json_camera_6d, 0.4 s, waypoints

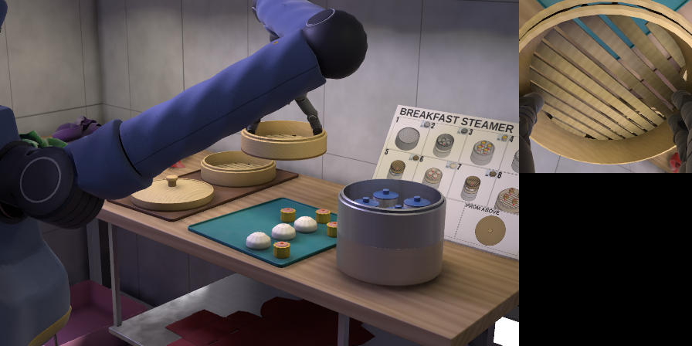R 64 -102 1907, 1 82 57, -100 -2 5, 152, tips 0 -86 179, 15 88 179, -15 89 178. Base. Camera 1455, 0 -96 -28
{"arm": {"position": [0.064, -0.102, 1.907], "rotation": [-0.050, 0.572, -0.819, -0.999, -0.022, 0.046], "gripper": 0.152, "thumb": [0.000, -0.086, 0.179], "index": [0.015, 0.088, 0.179], "middle": [-0.015, 0.089, 0.178]}, "base": [0.000, 0.000, 0.000]}

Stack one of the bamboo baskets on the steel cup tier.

{"arm": {"position": [0.108, -0.088, 1.823], "rotation": [-0.021, 0.565, -0.825, -1.000, -0.014, 0.015], "gripper": 0.152, "thumb": [0.000, -0.106, 0.169], "index": [0.015, 0.111, 0.168], "middle": [-0.015, 0.104, 0.171]}, "base": [0.000, 0.000, 0.000]}
